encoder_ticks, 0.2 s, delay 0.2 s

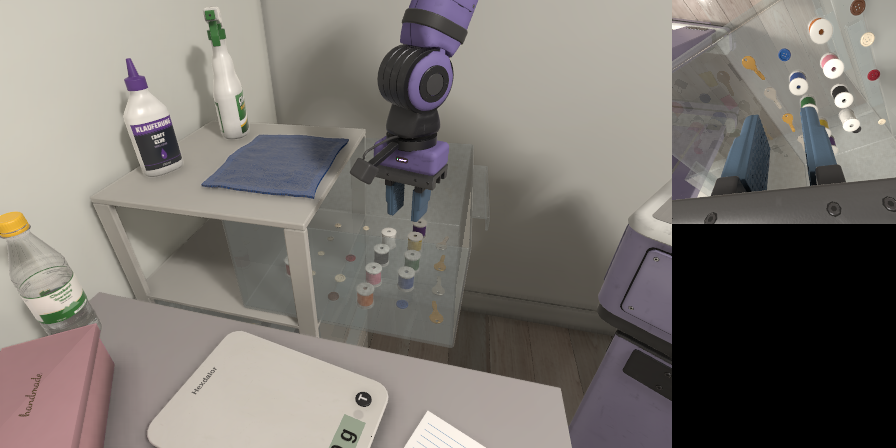R joints -31 50 21 112 -36 24 -29, 603 343 207, -2 2 -100, 96 29 -2, 29. Camera 258 738 525, 67 -50 -56, -62 -78 -5
1697,2614,2285,3324,1642,2322,1718,29

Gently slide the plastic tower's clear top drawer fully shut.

1733,2536,2289,3425,1642,2300,1712,13
